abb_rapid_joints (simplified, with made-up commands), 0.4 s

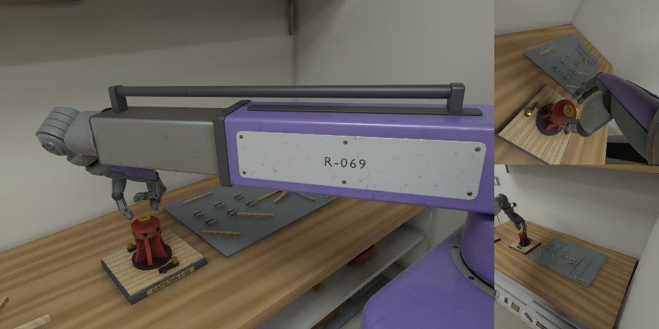R joints -31 90 190 -34 -105 111, 651 236 149, 0 0 -100, 9 -100 0, 40, tips 15 19 122, 23 77 123, 6 72 122, -9 31 78, -18 32 70. Torso joints 698. Base. Camera -27 439 498, 76 -54 -37, -60 -79 -7
MoveAbsJ [-30.8,90.2,190.2,-34.1,-105.2,111.0], v10, fine, tool0;
g_MoveTo 40.3;
Set_thumb [14.7,19.1,122.5];
Set_index [23.4,76.6,123.0];
Set_middle [6.0,72.1,122.1];
Set_ring [-8.7,31.4,78.2];
Set_little [-18.2,31.9,70.0];
Set_torso [698.4];
Set_base [0.0,0.0,0.0];

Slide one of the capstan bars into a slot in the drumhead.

g_MoveTo 66.5;
Set_thumb [14.7,-10.2,122.5];
Set_index [15.2,103.8,118.1];
Set_middle [6.1,39.8,91.7];
Set_ring [-8.8,31.3,77.7];
Set_little [-17.5,32.7,70.9];
Set_base [0.1,-0.1,0.0];
